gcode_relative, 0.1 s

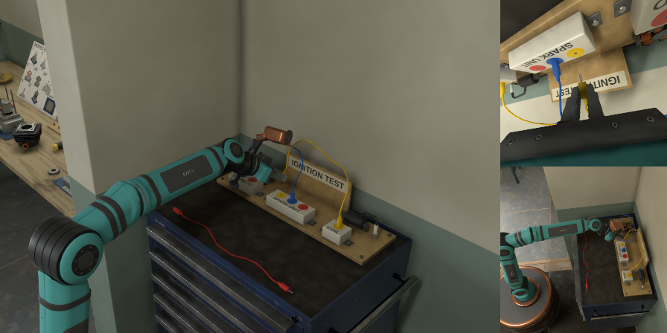R 894 40 120, 81 -26 -53, 30 95 0, 13. Camera -224 -867 991, 63 59 -50, 69 -73 1

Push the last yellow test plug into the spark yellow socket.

G91 G1 X-1.0 Y0.1 Z-7.9 A-0.6 B-2.1 C-0.5 S0.0
